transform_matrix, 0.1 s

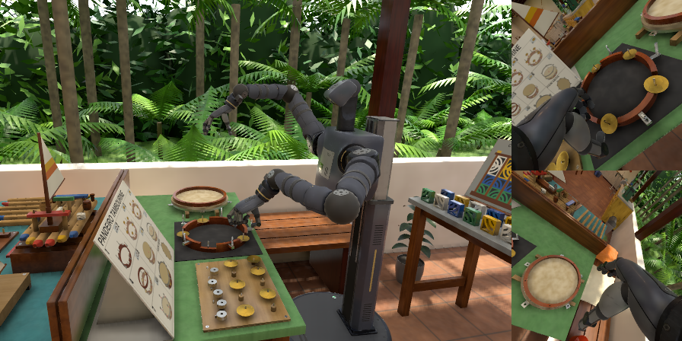R 550 -308 328, 0 0 -100, 100 0 0, 96, tips 15 -12 123, 21 106 124, 4 106 125, -13 107 122, -28 104 102. L 484 177 58, 3 0 -100, -100 8 -3, 32, tips 15 -14 108, 16 -79 109, 6 -43 74, -10 -40 65, -22 -40 58. Base. Camera 652 1300 581, -17 -95 -26, -99 17 4
right matrix: -0.001 1.000 0.000 0.550 1.000 0.001 0.000 -0.308 0.000 0.000 -1.000 0.328; gripper: 0.096; thumb: 0.015 -0.012 0.123; index: 0.021 0.106 0.124; middle: 0.004 0.106 0.125; ring: -0.013 0.107 0.122; little: -0.028 0.104 0.102
left matrix: -0.078 -0.996 0.030 0.484 -0.997 0.078 -0.003 0.177 0.000 -0.031 -1.000 0.058; gripper: 0.032; thumb: 0.015 -0.014 0.108; index: 0.016 -0.079 0.109; middle: 0.006 -0.043 0.074; ring: -0.010 -0.040 0.065; little: -0.022 -0.040 0.058
base: 0.000 0.000 0.000

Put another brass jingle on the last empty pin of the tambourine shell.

right matrix: 0.000 1.000 0.000 0.549 1.000 0.000 0.000 -0.308 0.000 0.000 -1.000 0.328
left matrix: 0.027 -0.999 0.030 0.481 -1.000 -0.027 0.000 0.205 0.000 -0.030 -1.000 0.078; thumb: 0.015 -0.015 0.108; little: -0.021 -0.040 0.059
